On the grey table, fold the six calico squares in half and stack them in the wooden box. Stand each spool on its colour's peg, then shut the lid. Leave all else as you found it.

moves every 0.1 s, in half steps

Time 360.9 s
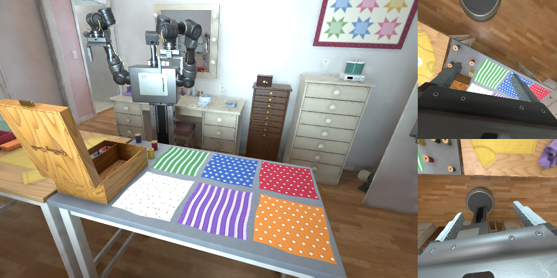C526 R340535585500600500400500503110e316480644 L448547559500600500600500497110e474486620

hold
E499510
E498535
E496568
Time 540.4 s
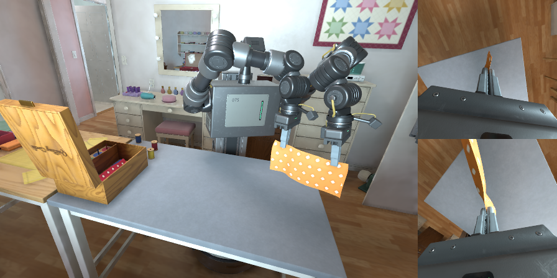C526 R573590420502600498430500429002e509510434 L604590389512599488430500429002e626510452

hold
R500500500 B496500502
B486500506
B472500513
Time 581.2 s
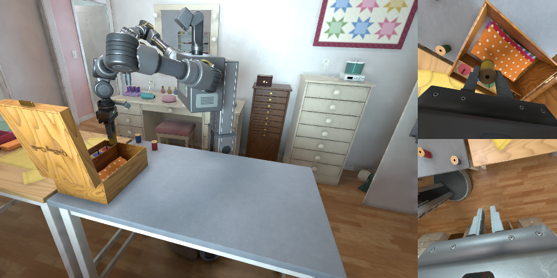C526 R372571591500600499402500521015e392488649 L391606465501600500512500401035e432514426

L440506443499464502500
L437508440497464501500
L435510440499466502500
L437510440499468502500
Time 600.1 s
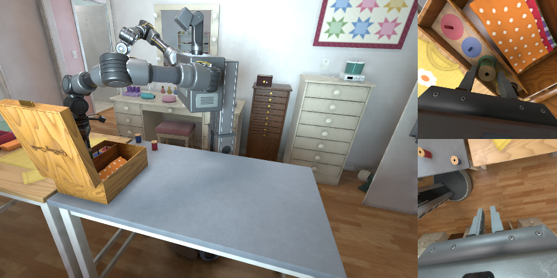C526 R372571591500600500402500521015e392488649 L367620455500600500533500406046e421528437

L502472501
L500484500
hold
hold
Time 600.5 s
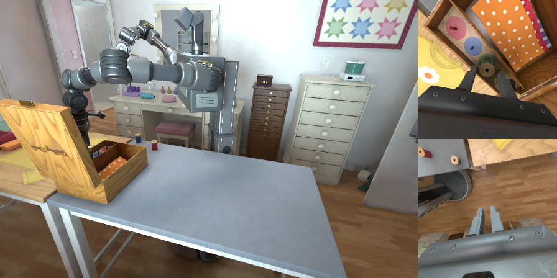C526 R372571591500600499402500521015e392488649 L367616455500600500534500406046e421526436

hold
L505488512500506500506
L510476528498512499500
L518472556497518501500
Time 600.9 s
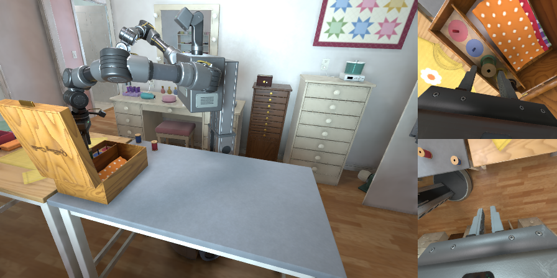C526 R372571591500600500402500521015e392488649 L368614458500600500530500405052e421524437

L524478577499520502500
L525488581500524500500
L524496577501530498500e487488529
L524500577501534498500e485486533
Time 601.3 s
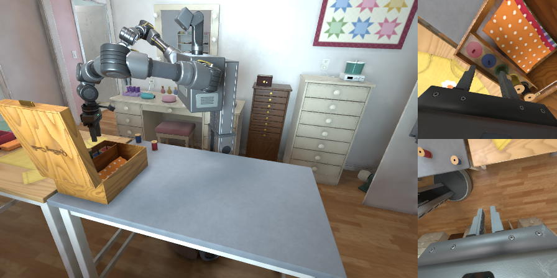C526 R373571591500600499402500521015e392488649 L372611473500600499514499401052e420521441

L528502584500534500500
L529502593500532500500
L532502598500530500500
L532502598500528500500
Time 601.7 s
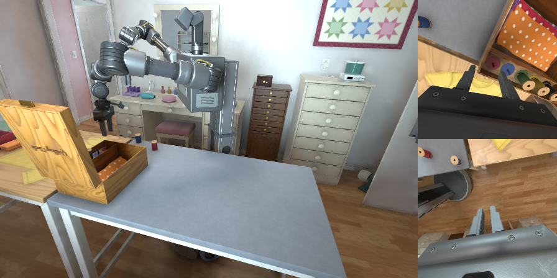C526 R372571591500600500402500521015e392488649 L378612491499600499492499400052e416520449

L532504598503528499500
L531504594503528499500e481496561
L531504596500530500500
L530504591500532500500
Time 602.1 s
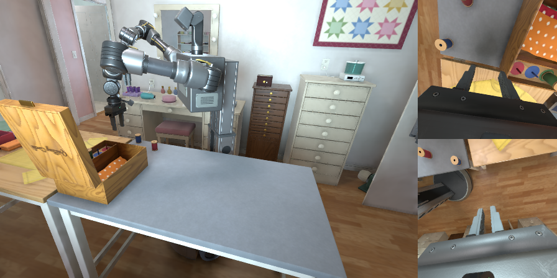C526 R372571591500600500402500521015e392488649 L384613510500600500472499404052e412520462

L529506589500534500500
L527510586500530500500
L529516589500524500500
L529524589502520501500
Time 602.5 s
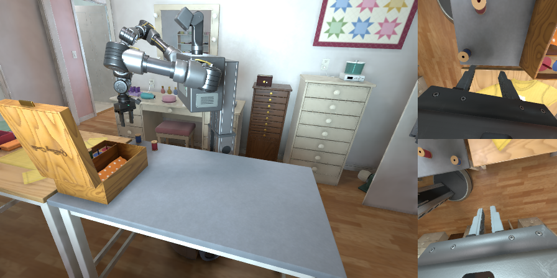C526 R372571591500600500402500521015e392488649 L389615528499600499453499412052e409521476

L529534587502518501500e492522577
L527548575500520500500
L519558559500522500500
L511560533
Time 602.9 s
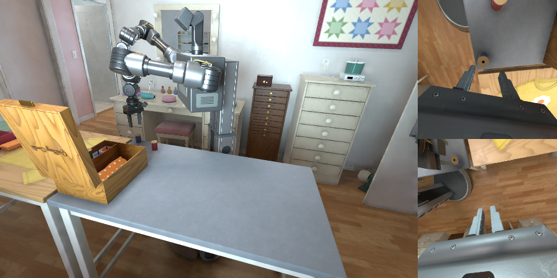C526 R372571591500600499402500521015e392488649 L394624543500600499441499419052e407527490

L505552512502506501500
L500530500
hold
L500500500
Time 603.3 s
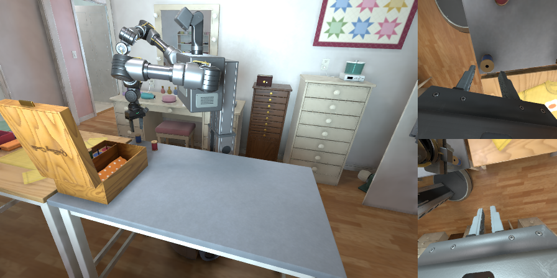C526 R372571591500600500402500521015e392488649 L394631545499600500439500421052e407533492

hold
hold
L500508500
L501516498
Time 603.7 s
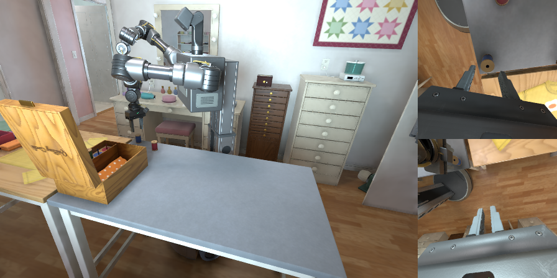C526 R372571591500600499402500521015e392488649 L394631545499600500439500421052e407533492

L501528498499500497500
L502536501
L502542501
L500540500
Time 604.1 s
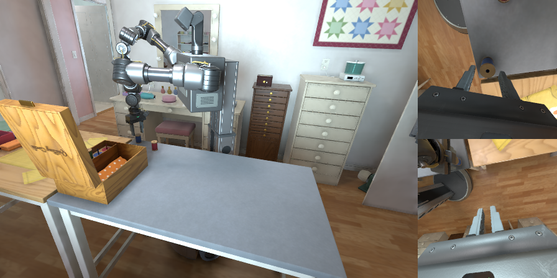C526 R372571591500600499402500521015e392488649 L395638545501600500439500421052e407538493

L501534498e501536498
L500524500e501532498
L500512500e502520494
hold
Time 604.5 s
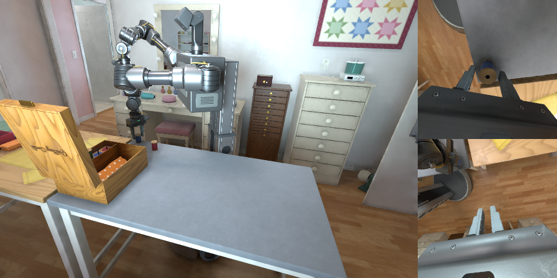C526 R372571591500600499402500521015e392488649 L394643545501600500439500421052e407544493

hold
hold
L501500498500500500493
hold
hold
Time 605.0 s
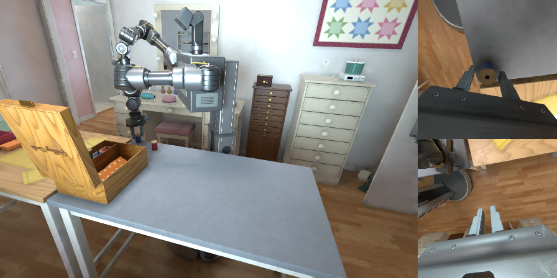C526 R372571591500600499402500521015e392488649 L394643545500600500439500421047e407544493

L502500501500500500493
hold
L500500500500500500493
hold
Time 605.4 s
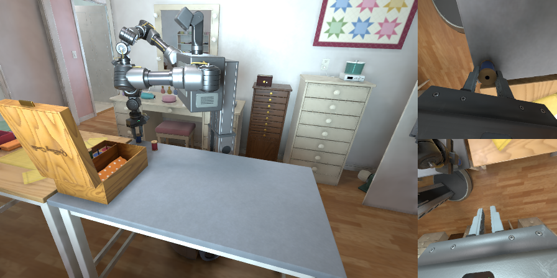C526 R372571591500600499402500521015e392488649 L395643545500600500439500421036e407544493

L500500500500500500493
hold
hold
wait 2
L500480500
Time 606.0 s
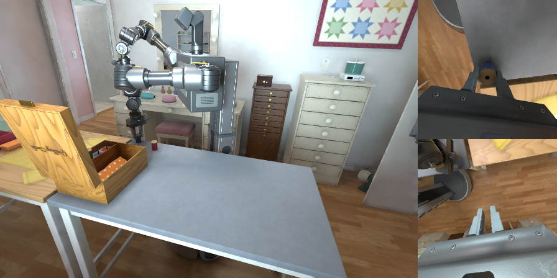C526 R372571591500600499402500521015e392488649 L394643545500600500439500421035e407545493

L500460500
L500434500
L501418498500498500500
L497406495499494502500
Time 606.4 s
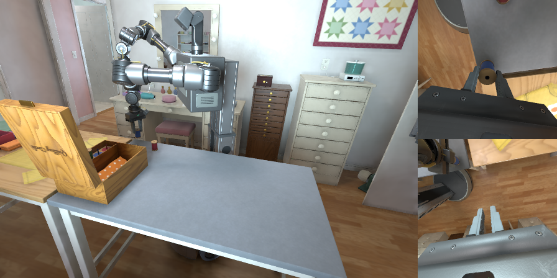C526 R372571591500600499402501521015e392488649 L394632545500600500439500421035e406537491

L495406488500492500500e505430478
L492414472500490500500e506434466
L487422456500486500500e510430455
L481442441500480500500e512438447
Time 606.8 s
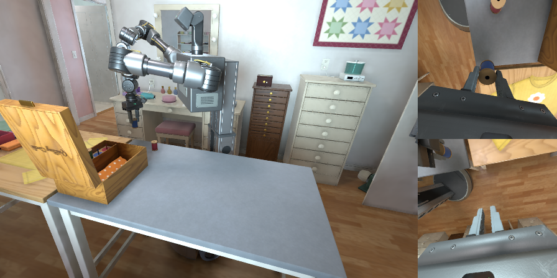C526 R372571591500600499402501521015e392488649 L393614540499600500445499416035e408523485

L478458430501476498500e513452445
L477472421501472498500
L473482418500468500500
L473490414500468500500
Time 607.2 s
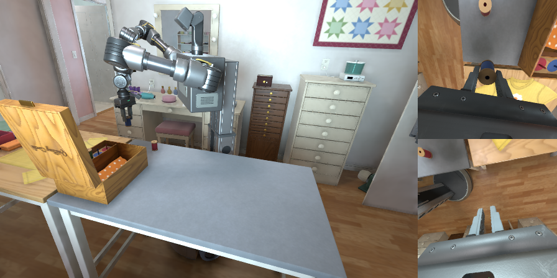C526 R372571591500600499402501521015e392488649 L388608525500600500462500408035e410517472

L471494411500468500500
L472494409500468500500
L471494411498470499500
L469496411498472499500
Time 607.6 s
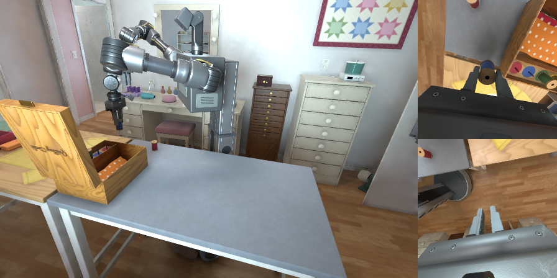C526 R372571591500600499402500521015e392488649 L383606507500600500483500401035e413517458

L469500411499474502500e519498445
L472502409499476502500e521498446
L472504409500480500500e519502452
L472508409500484500500e518506455
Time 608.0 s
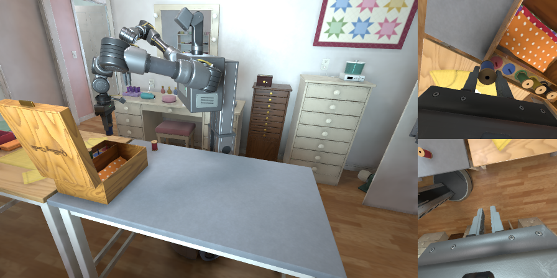C526 R372571591500600499402501521015e392488649 L377607489500600500499500400035e417517448

L471510411500484500500
L471514413498480499500
L475518421498478499500
L485526449499482502500
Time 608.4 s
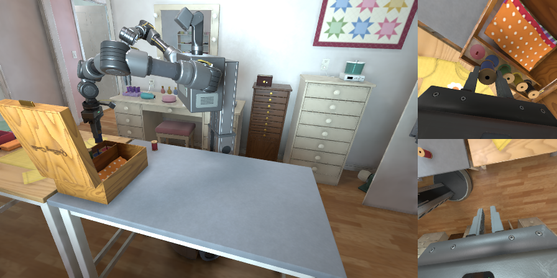C526 R372571591500600499402500521015e392488649 L371609472501600500512500401035e420520441

L495532477499490502500
L499522497
hold
L499500502
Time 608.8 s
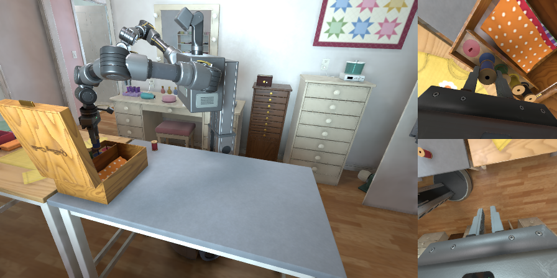C526 R372571591500600500402500521015e392488649 L370614469500600499517500401035e420523440

hold
hold
L503502499
L503506499
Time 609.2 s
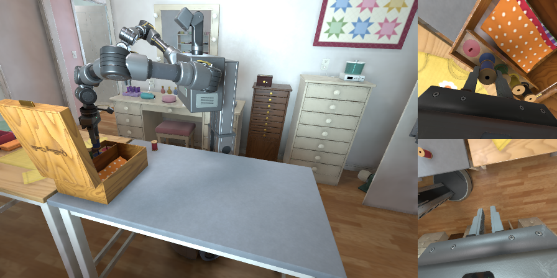C526 R372571591500600500402500521015e392488649 L371614469500600499517500401035e420523440

L502510501503500499500
L500510500
L500510500
L500512500
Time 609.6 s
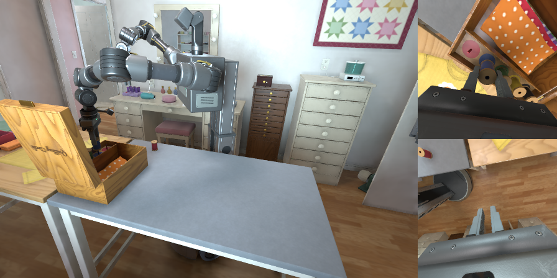C526 R372571591500600499402500521015e392488649 L371616469500600501517501401035e420525439

L500512500
L500512500
L502510501
L502510501
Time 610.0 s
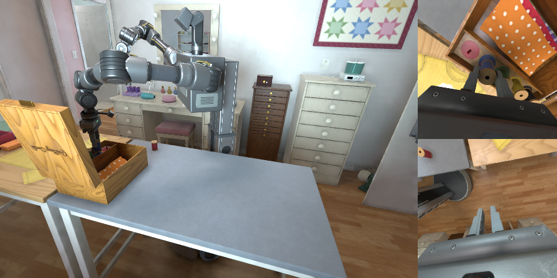C526 R372571591500600499402500521015e392488649 L371619469500600501517501401035e419527440

L500510500
L500512500
L500512500
L500512500
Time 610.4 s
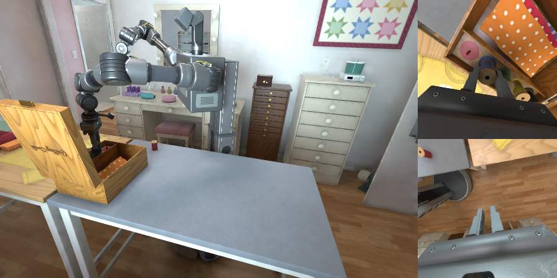C526 R372571591500600499402500521015e392488649 L371621469500600501517501401035e419528440

L500510500
L500510500
L501510498
L500512500
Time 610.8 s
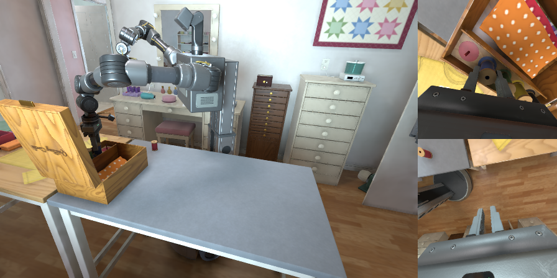C526 R372571591500600499402500521015e392488649 L371623469500600501517500401035e419530440

L500510500
L500500500
hold
hold
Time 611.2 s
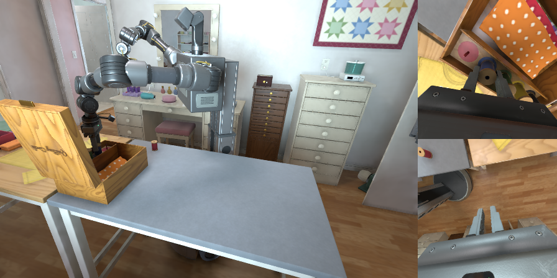C526 R372571591500600499402500521015e392488649 L371624469500600500517500401035e419530440

hold
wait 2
L500500500500500500510
hold
hold
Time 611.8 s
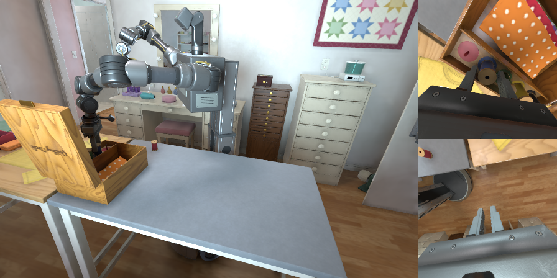C526 R372571591500600499402500521015e392488649 L371624469500600501517500401045e419530440

hold
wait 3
L502490501
L502476501499500502500
L500466500
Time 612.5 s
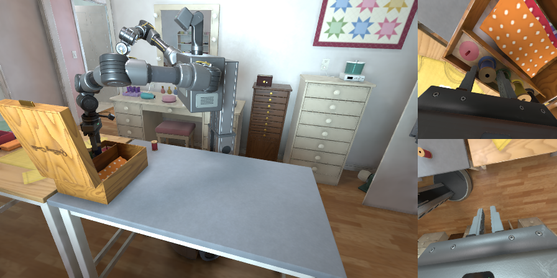C526 R372571591500600500402501521015e392488649 L371621469500600500517500401045e419529439

L500464500
L500472500498502499500
hold
hold
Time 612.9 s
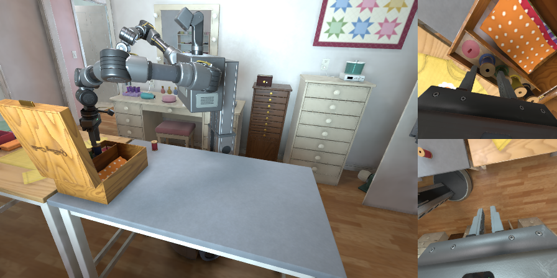C526 R372571591500600499402500521015e392488649 L371616469500600499516500401045e420526439

hold
hold
L510486507502506501507
L523474520502512501500
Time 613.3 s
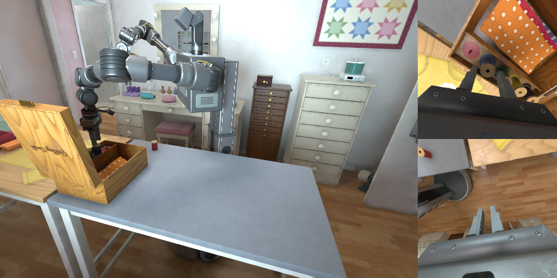C526 R372571591500600500402501521015e392488649 L372615470499600500513500401049e420525439

L541472536500518500500
L555480551500524500500
L555488553501530498500e504482501
L548496547501532498500e501486504
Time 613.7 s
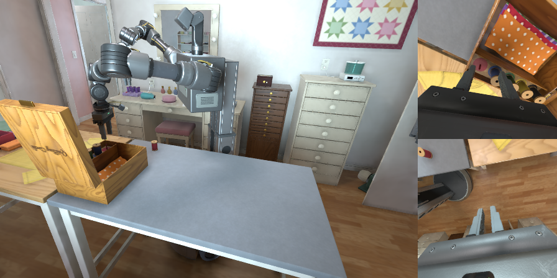C526 R373571591500600499402501521015e392488649 L382611479500600500496500400052e421521438

L550502547501534498500e498490508
L557502553500536500500
L565502560500536500500
L569502566500536500500
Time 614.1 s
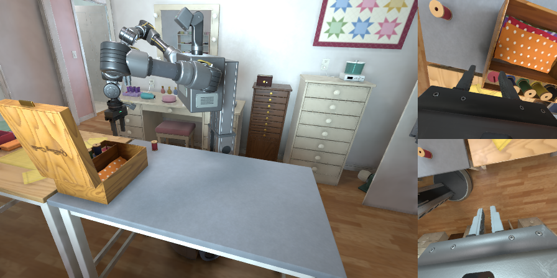C526 R372571591500600500402501521015e392488649 L393612490499600500472500404052e420520440

L571504567501536498500
L569504566501536498500
L564506562501536498500e481496540
L560506557501534498500e482496545
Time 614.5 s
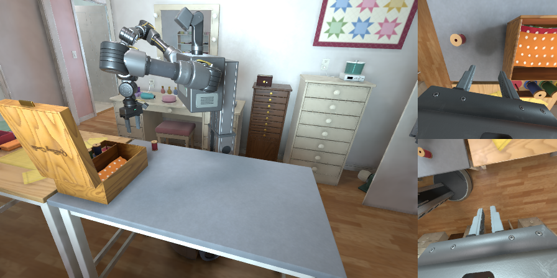C526 R372571591500600500402501521015e392488649 L406613503500600500449500414052e417520447

L557508553500532500500e481500548
L557512553502530501500e481506548
L562524557501528498500
L563536560501526498500
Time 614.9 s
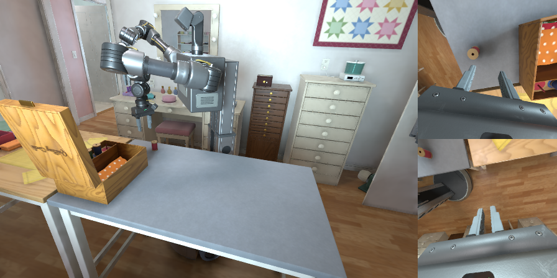C526 R373571591500600500402500521015e392488649 L418616514500600500433500426052e413521458

L557552553500526500500
L544560541500524500500
L526560523500516500500
L510554507
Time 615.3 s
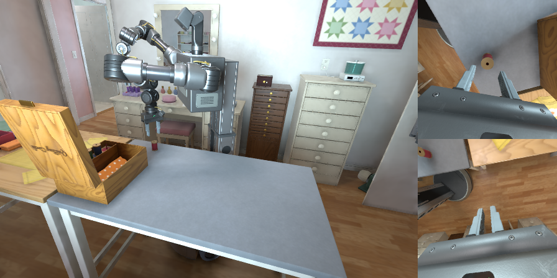C526 R372571591500600499402500521015e392488649 L425628522500600500423500436052e408531470

L502532501
L501512498
hold
L500500500
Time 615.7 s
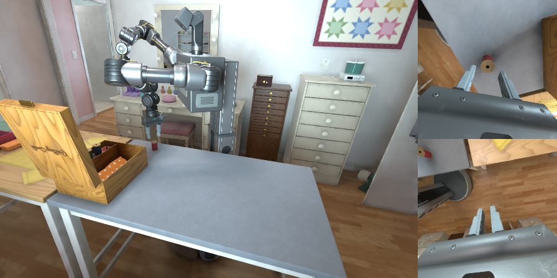C526 R372571591500600499402500521015e392488649 L425631522500600500423500436052e408535470

hold
L498504499
L501512498
L501522498
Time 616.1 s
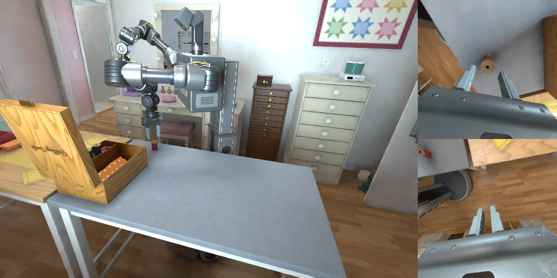C526 R372571591500600499402500521015e392488649 L425632522500600500423500436052e408536470

L500532500
L500538500
L500540500
L501536498
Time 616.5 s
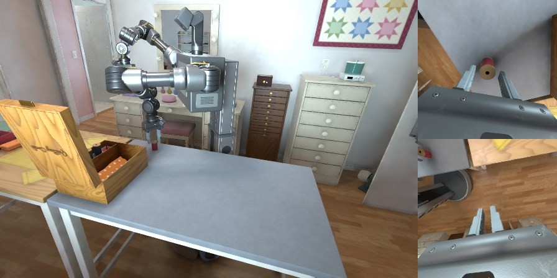C526 R372571591500600499402500521015e392488649 L425640522500600500423500436052e408543470

L500528500
L500518500
hold
L500502500
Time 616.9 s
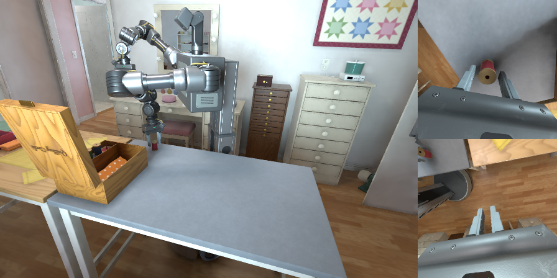C526 R372571591500600499402500521015e392488649 L425643522500600500423500436052e408547470

L500500500
hold
L500500500500500500493
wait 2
L500500500500500500493
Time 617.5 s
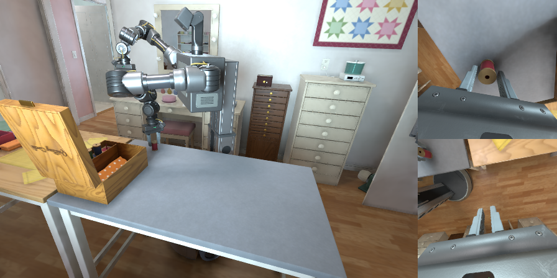C526 R372571591500600499402500521015e392488649 L425643522500600500423500436039e408547470

hold
L500500500500500500493
hold
hold
L503500499500500500493
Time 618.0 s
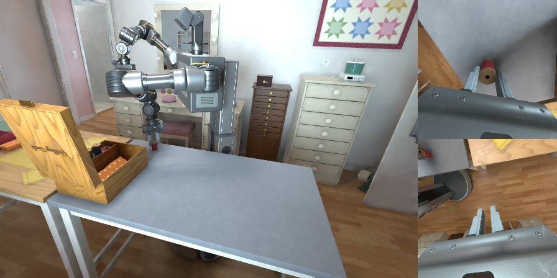C526 R372571591500600499402500521015e392488649 L425643522500600500423500436035e408547470

hold
L500500500500500500504
hold
hold
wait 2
